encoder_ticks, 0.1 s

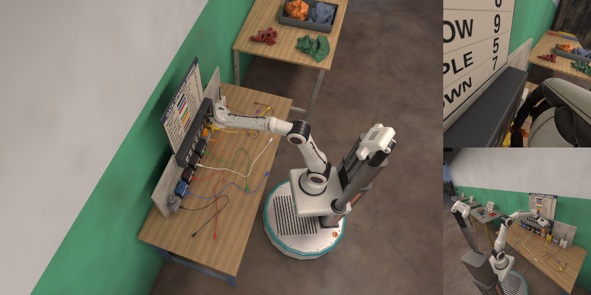R joints 24 22 83 -62 67 95, 657 -399 248, 38 -14 -92, -34 -94 0, 0, tips 24 53 155, 27 80 157, 9 64 89, -14 61 79, -31 60 72. Torso joints 466. Base. Camera 560 721 1819, 2 -50 -87, -100 5 -5
2318,2297,2998,1342,2812,3124,0,24,53,155,27,80,157,9,64,89,-14,61,79,-31,60,72,466,0,0,2048

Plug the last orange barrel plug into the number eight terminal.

2317,2296,2997,1343,2813,3122,0,27,68,147,29,64,148,9,64,89,-15,61,79,-30,59,72,466,0,0,2048
